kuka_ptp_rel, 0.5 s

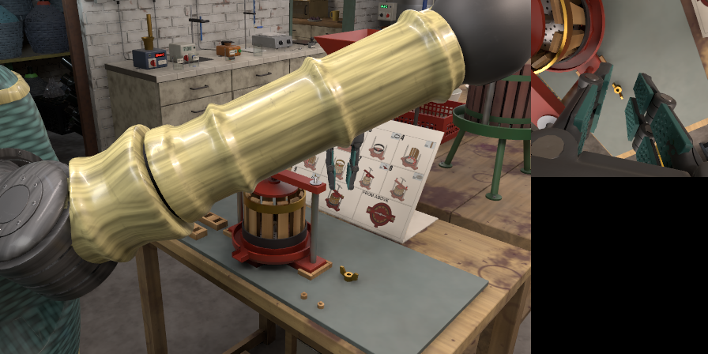R joints 128 47 47 106 -69 -72 15, 728 -281 222, 0 0 -100, 50 -86 0, 27. Torso joints 632. Base. Camera -211 -692 652, 77 50 -39, 55 -84 0

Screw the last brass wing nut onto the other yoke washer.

PTP_REL {A1 -1.99, A2 7.87, A3 -1.47, A4 6.23, A5 -7.15, A6 1.23, A7 -24.38}
